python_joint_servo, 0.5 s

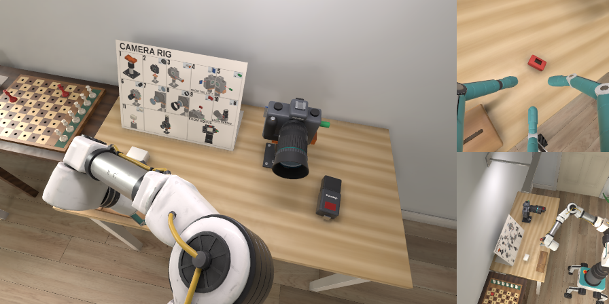R joints 113 17 -114 91 -102 91 42, 612 -105 66, 30 -46 -84, -85 -53 -1, 52, tips 0 -32 200, 28 16 199, -28 16 200. Torso joints 242. Base. Camera 392 -295 767, 52 9 -85, 22 -98 2
arm.servo_j([1.967, 0.293, -1.994, 1.594, -1.785, 1.595, 0.726])
arm.gripper.move(0.052)
arm.move_thumb(0.000, -0.032, 0.200)
arm.move_index(0.028, 0.016, 0.199)
arm.move_middle(-0.028, 0.016, 0.200)
torso.move(0.242)
base.move(0.000, 0.000, 0.000)

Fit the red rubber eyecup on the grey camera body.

arm.servo_j([1.983, 0.028, -2.205, 1.550, -1.946, 1.785, 0.508])
arm.move_thumb(0.000, -0.033, 0.200)
